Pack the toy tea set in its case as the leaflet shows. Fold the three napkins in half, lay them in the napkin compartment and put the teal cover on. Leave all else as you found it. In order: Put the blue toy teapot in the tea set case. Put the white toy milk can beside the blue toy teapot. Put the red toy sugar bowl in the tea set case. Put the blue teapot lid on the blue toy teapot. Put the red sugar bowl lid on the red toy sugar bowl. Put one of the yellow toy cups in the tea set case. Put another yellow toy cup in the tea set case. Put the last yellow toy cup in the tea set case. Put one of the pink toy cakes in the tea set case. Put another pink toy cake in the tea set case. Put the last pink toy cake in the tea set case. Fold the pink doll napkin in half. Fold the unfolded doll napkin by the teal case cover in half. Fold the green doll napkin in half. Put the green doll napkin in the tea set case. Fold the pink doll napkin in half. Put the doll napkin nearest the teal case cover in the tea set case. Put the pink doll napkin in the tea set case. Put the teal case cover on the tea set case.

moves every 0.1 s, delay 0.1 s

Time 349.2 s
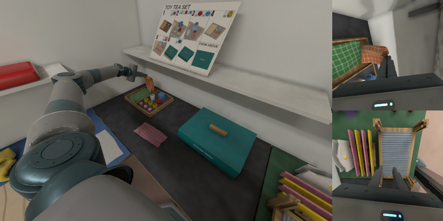C542 R627602235498600502422500438036e645548152 L458607484560548565533412535003e395560360 E538542

L482518481489499511500
L483518482490499511500
L482517482490499511500
L482517482490498511500
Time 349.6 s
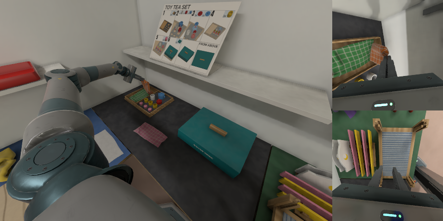C542 R627602235498600502422500438036e645548152 L452614478551563559544423546002e393556358 E538542

L483518483490498511500
Re500500501 L485520484490499511500e505493504
L485521485490499511500
L486521485490499511500
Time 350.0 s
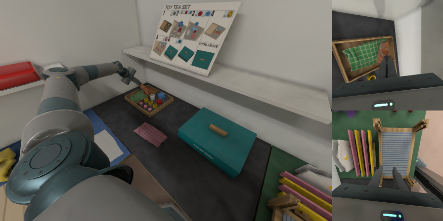C542 R627602235498600502422500438036e646548152 L445622472540576551553435555002e392554358 E538542

L485521485490499511500
L486521485490499511500
L487522486490499512500
L488523486489499513500
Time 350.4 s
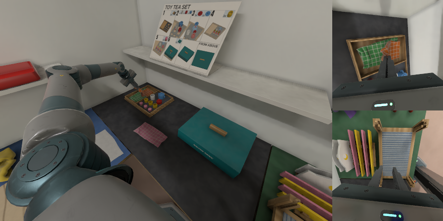C542 R627601235498600502422500438036e646548152 L440630468528586541560450563002e395553360 E538542

L487524487488499514500
L488524487487500514500
L488524487487500514500
L489523488487500513500
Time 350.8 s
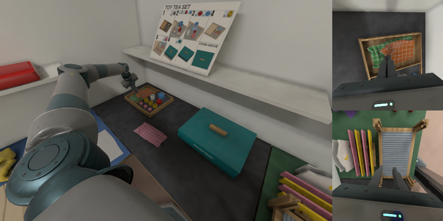C542 R627601235498600502422500438036e645548152 L435639463513595528566471569002e402553364 E538542

L490520489488500512500
L493514492490500509500
L496507495
L498502497
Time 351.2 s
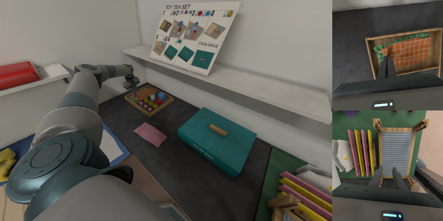C542 R627601235498600502422500438036e645548151 L432646460500599515569489572002e413556370 E538542

L499499498500500501500
hold
L500499499
hold
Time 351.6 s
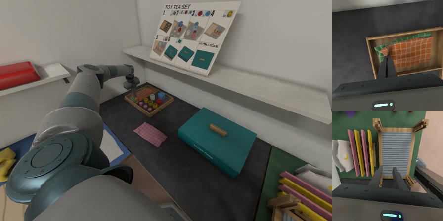C542 R627601235498600502422500438036e645548151 L432646460499599514569491572002e415556370 E538542

hold
hold
L500498498499500501527
L500498499498500501540
L501497500497500502540
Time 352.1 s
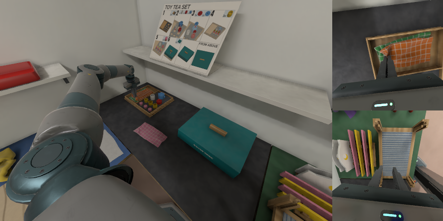C542 R627601235498600502422500438036e645548151 L432647460498599514569491572008e415556370 E538542

L501496500495500502519
L502491501494500502500
L502488501495500502500
L502489501497500501500
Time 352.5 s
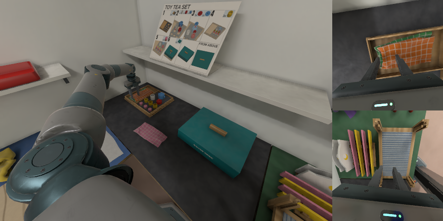C542 R627601235498600502422500438036e645548151 L432646460496600508569497572058e422558373 E538542

L501493499
hold
hold
hold
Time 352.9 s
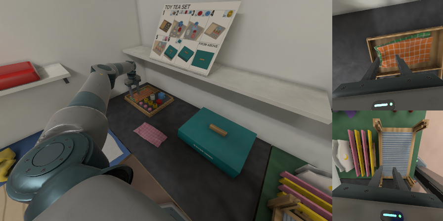C542 R627601235498600502422500438036e645548151 L433643461495600505569500572058e426558374 E538542

L501501500
L503503500
L506506501
L507507502
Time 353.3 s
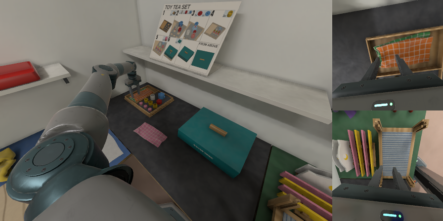C542 R627601235498600502422500438036e645548151 L433644461495600505569500572058e427558374 E538542

L507508503
L507508503
L506509502
L505508501
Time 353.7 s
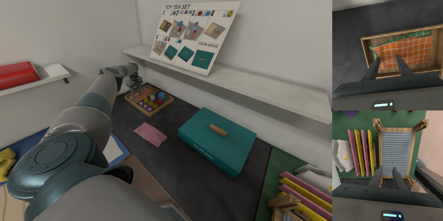C542 R627601235498600502422500438036e645548151 L436647463495600505569500572058e433562376 E538542

L503507500
L502505499
L501503498
L499502498
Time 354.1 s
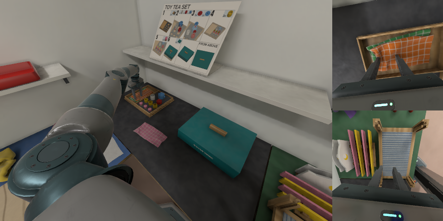C542 R627601235498600502422500438036e645548151 L437650463495600505569500572058e438565376 E538542

hold
hold
hold
L499499497500500500506
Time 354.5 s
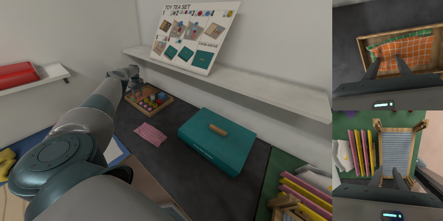C542 R627602235498600502422500438036e645548151 L437651463495600505569500572058e439566376 E538542

L498499496500500500511
L497499496
L497499496
hold
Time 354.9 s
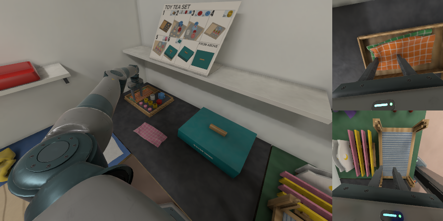C542 R627601235498600502422500438036e645548151 L436651463495600505569500572069e436565376 E538542

L499499497
hold
hold
hold
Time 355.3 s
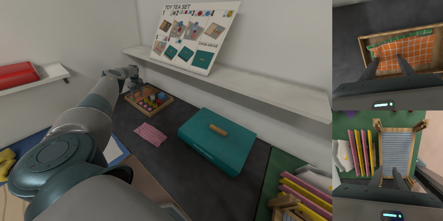C542 R627602235498600502422500438036e645548151 L436651462495600505569500572069e435565376 E538542

L500496498
L500493498
L500488498
L499484498500500500497
L498481495501503500500
